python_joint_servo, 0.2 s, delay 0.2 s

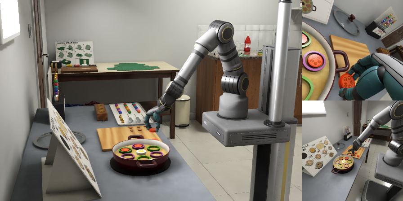R joints -35 21 -20 126 -57 33 117, 446 16 915, 0 -1 -100, 63 -78 0, 29, tips 13 17 105, 18 58 105, 3 58 105. Torso joints 583. Base. Camera 782 1509 1424, -21 -95 -24, -98 21 0
arm.servo_j([-0.608, 0.359, -0.342, 2.198, -0.993, 0.584, 2.033])
arm.gripper.move(0.029)
arm.move_thumb(0.013, 0.017, 0.105)
arm.move_index(0.018, 0.058, 0.105)
arm.move_middle(0.003, 0.058, 0.105)
torso.move(0.583)
base.move(0.000, 0.000, 0.000)

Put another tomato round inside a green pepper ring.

arm.servo_j([-0.679, 0.490, -0.270, 2.141, -1.180, 0.474, 2.142])
arm.gripper.move(0.014)
arm.move_thumb(0.014, 0.029, 0.103)
arm.move_index(0.018, 0.051, 0.103)
arm.move_middle(0.003, 0.054, 0.104)
